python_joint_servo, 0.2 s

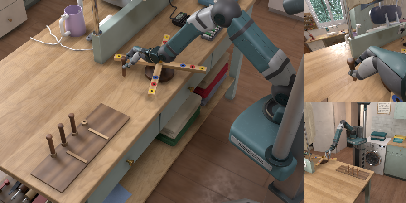R joints -14 46 101 -25 62, 722 208 152, 38 64 -67, 86 -50 0, 4, tips 15 33 124, 16 60 126, 7 45 63. Torso joints 766. Camera -441 1053 1358, 53 -46 -71, -65 -76 1
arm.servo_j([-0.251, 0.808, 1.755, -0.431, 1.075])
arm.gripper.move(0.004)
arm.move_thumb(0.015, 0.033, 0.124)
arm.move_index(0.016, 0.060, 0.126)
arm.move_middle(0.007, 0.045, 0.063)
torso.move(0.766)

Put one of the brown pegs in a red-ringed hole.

arm.servo_j([-0.168, 0.791, 1.764, -0.421, 1.077])
arm.gripper.move(0.000)
arm.move_thumb(0.017, 0.052, 0.117)
arm.move_index(0.018, 0.041, 0.119)
